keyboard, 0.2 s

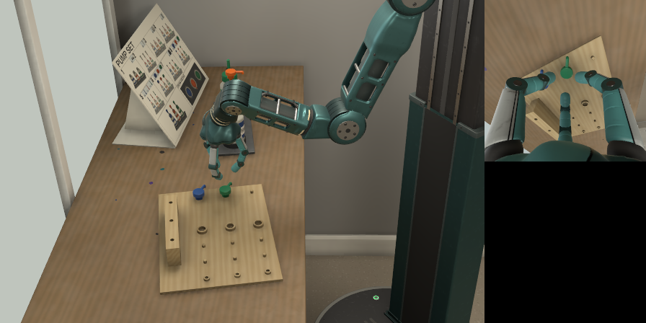R -95 1005 1456, 0 100 1, 62 0 -78, 38, tips 0 -27 153, 24 14 153, -24 14 153. Base. Camera 1094, -3 56 83, 100 5 0

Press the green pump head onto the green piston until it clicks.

> f10 s5
